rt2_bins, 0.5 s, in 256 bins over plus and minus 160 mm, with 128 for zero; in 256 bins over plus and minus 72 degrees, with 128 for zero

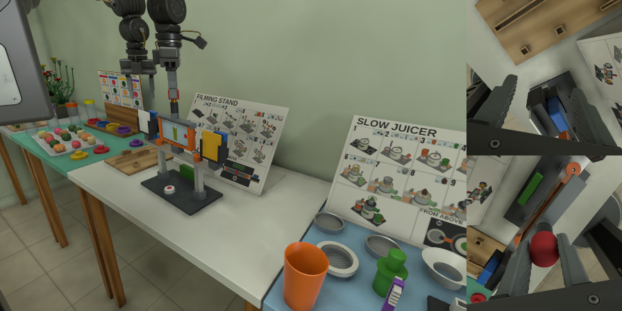R 432 55 328, 0 0 -100, -51 -86 0, 29. L 430 298 286, 0 1 -100, 86 -51 -1, 60. Base. Camera 109 -587 448, 60 69 -41, 76 -64 2

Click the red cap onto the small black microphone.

0 128 128 120 128 128 128 213 128 128 128 128 128 128 117 128 128 128
